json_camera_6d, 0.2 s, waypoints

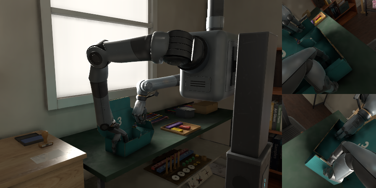R 14 173 1328, 22 86 47, -54 51 -68, 0, tips 17 31 123, 23 45 123, 6 45 123, -14 42 56. L -114 292 1162, -6 99 8, -62 3 -78, 57, tips 17 -10 123, 27 -85 124, 6 -81 124, -13 -41 61. Base. Camera 1296, 0 -99 -16
{"right": {"position": [0.014, 0.173, 1.328], "rotation": [0.816, 0.101, -0.569, -0.535, 0.505, -0.677], "gripper": 0.000, "thumb": [0.017, 0.031, 0.123], "index": [0.023, 0.045, 0.123], "middle": [0.006, 0.045, 0.123], "ring": [-0.014, 0.042, 0.056]}, "left": {"position": [-0.114, 0.292, 1.162], "rotation": [0.782, 0.096, -0.615, -0.620, 0.031, -0.784], "gripper": 0.057, "thumb": [0.017, -0.010, 0.123], "index": [0.027, -0.085, 0.124], "middle": [0.006, -0.081, 0.124], "ring": [-0.013, -0.041, 0.061]}, "base": [0.000, 0.000, 0.000]}

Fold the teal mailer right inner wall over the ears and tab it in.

{"right": {"position": [-0.004, 0.171, 1.306], "rotation": [0.814, 0.099, -0.573, -0.514, 0.584, -0.628], "gripper": 0.000, "thumb": [0.019, 0.051, 0.116], "index": [0.022, 0.034, 0.118], "middle": [0.006, 0.037, 0.118], "ring": [-0.013, 0.042, 0.057]}, "left": {"position": [-0.115, 0.305, 1.161], "rotation": [0.781, 0.097, -0.616, -0.619, -0.002, -0.785], "gripper": 0.056, "thumb": [0.017, -0.012, 0.123], "index": [0.027, -0.083, 0.124], "middle": [0.006, -0.083, 0.124], "ring": [-0.013, -0.041, 0.062]}, "base": [0.000, 0.000, 0.000]}
